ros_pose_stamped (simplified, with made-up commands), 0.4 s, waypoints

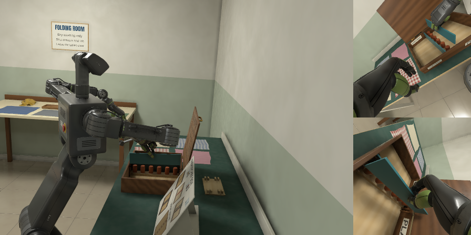R 429 47 147, 47 -26 -84, 55 84 5, 0, tips 14 40 124, 22 55 125, 6 55 125, -10 43 56, -22 42 51. L 334 378 249, -1 -1 -100, -85 52 0, 30, tips 15 -25 125, 23 -69 126, 6 -70 126, -10 -41 66, -21 -39 60. Base. Camera -321 -1453 777, 50 84 -23, 86 -50 6
right_pose: {position: {x: 0.4289, y: 0.0474, z: 0.1467}, orientation: {x: 0.280, y: 0.918, z: -0.058, w: 0.274}}
right_gripper: {position: 0.0000}
right_thumb: {thumb_x: 0.0136, thumb_y: 0.0404, thumb_z: 0.1245}
right_index: {index_x: 0.0223, index_y: 0.0546, index_z: 0.1245}
right_middle: {middle_x: 0.0064, middle_y: 0.0550, middle_z: 0.1250}
right_ring: {ring_x: -0.0099, ring_y: 0.0430, ring_z: 0.0557}
right_little: {little_x: -0.0219, little_y: 0.0423, little_z: 0.0508}
left_pose: {position: {x: 0.3335, y: 0.3775, z: 0.2491}, orientation: {x: 0.489, y: -0.872, z: 0.002, w: 0.006}}
left_gripper: {position: 0.0298}
left_thumb: {thumb_x: 0.0150, thumb_y: -0.0246, thumb_z: 0.1246}
left_index: {index_x: 0.0232, index_y: -0.0690, index_z: 0.1259}
left_middle: {middle_x: 0.0064, middle_y: -0.0697, middle_z: 0.1256}
left_ring: {ring_x: -0.0097, ring_y: -0.0406, ring_z: 0.0657}
left_little: {little_x: -0.0214, little_y: -0.0388, little_z: 0.0597}
base: {forward: 0.0000, left: 0.0000, turn_left: 0.000}

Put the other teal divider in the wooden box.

right_pose: {position: {x: 0.4304, y: 0.0470, z: 0.1407}, orientation: {x: 0.301, y: 0.911, z: -0.060, w: 0.276}}
right_thumb: {thumb_x: 0.0165, thumb_y: 0.0804, thumb_z: 0.1014}
right_index: {index_x: 0.0197, index_y: 0.0370, index_z: 0.1162}
right_middle: {middle_x: 0.0039, middle_y: 0.0302, middle_z: 0.1081}
right_ring: {ring_x: -0.0102, ring_y: 0.0424, ring_z: 0.0557}
right_little: {little_x: -0.0216, little_y: 0.0423, little_z: 0.0507}
left_pose: {position: {x: 0.3335, y: 0.3777, z: 0.2491}, orientation: {x: 0.489, y: -0.872, z: 0.001, w: 0.006}}
left_gripper: {position: 0.0303}
left_thumb: {thumb_x: 0.0149, thumb_y: -0.0243, thumb_z: 0.1248}
left_index: {index_x: 0.0233, index_y: -0.0697, index_z: 0.1254}
left_ring: {ring_x: -0.0097, ring_y: -0.0406, ring_z: 0.0654}
left_little: {little_x: -0.0211, little_y: -0.0393, little_z: 0.0593}
